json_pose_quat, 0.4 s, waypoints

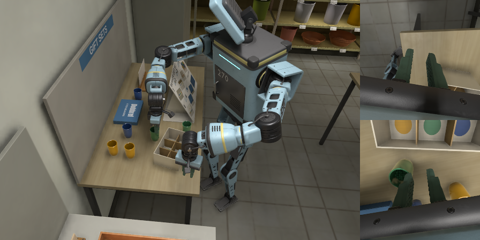R 515 -43 138, -1 -3 -100, 59 81 -3, 24. L 533 306 157, 0 0 -100, 63 -78 0, 24. Base. Camera 964 920 1162, -39 -63 -67, -86 51 2
{"right": {"position": [0.515, -0.043, 0.138], "rotation": [0.001, -0.308, -0.951, 0.016], "gripper": 0.024}, "left": {"position": [0.533, 0.306, 0.157], "rotation": [0.000, -0.943, -0.333, 0.000], "gripper": 0.024}, "base": [0.000, 0.000, 0.000]}

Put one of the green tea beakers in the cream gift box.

{"right": {"position": [0.518, -0.079, 0.138], "rotation": [0.003, -0.267, -0.963, 0.022]}, "left": {"rotation": [-0.001, -0.942, -0.337, 0.002]}, "base": [-0.001, 0.000, 0.000]}
